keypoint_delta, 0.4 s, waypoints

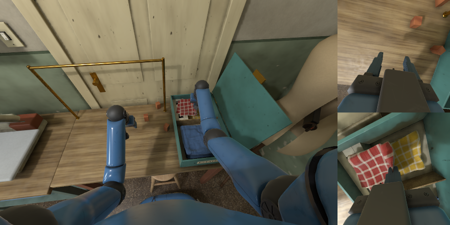R 191 721 615, 2 98 21, 100 0 -9, 3. L -231 669 410, -2 95 30, 100 0 9, 59. Base. Head -6 53. Camera 829, 0 79 61, 100 0 0

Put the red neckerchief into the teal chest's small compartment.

R539521508505500497496500498 B500500500
